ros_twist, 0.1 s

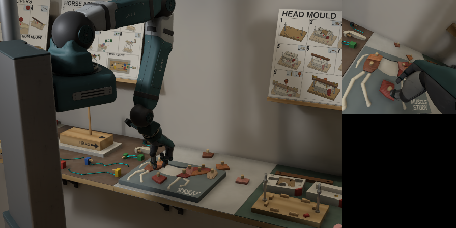R 385 113 80, -10 14 -98, 99 4 -10, 11, tips 15 29 124, 15 65 126, 7 44 72. Camera -473 -1338 820, 50 80 -31, 84 -54 -2

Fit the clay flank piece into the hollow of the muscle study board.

twist: {linear: {x: 0.000, y: -0.018, z: -0.006}, angular: {x: -0.35, y: -0.30, z: 0.64}}
gripper: {position: 0.011}
thumb: {thumb_x: 0.000, thumb_y: 0.000, thumb_z: 0.000}
index: {index_x: 0.000, index_y: 0.000, index_z: 0.000}
middle: {middle_x: 0.000, middle_y: 0.000, middle_z: 0.000}
